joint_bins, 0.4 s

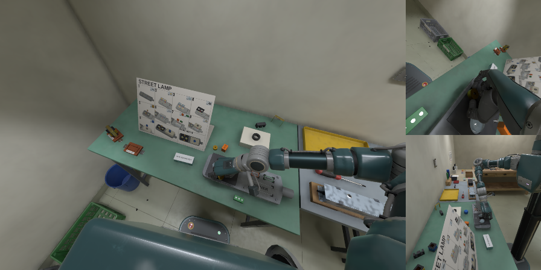R joints 82 47 -123 121 78 -24 -26, 332 -27 896, 3 2 -100, -10 99 2, 15, tips 14 27 107, 22 68 109, 6 45 69, -10 42 62, -21 41 56. Torso joints 800. Base. Camera 124 11 1511, 56 12 -82, 20 -98 0

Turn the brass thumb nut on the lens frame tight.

128 128 128 128 128 128 128 3 127 136 127 128 120 127 128 128 128 128 128 128 128 128 128 128 128 128 128
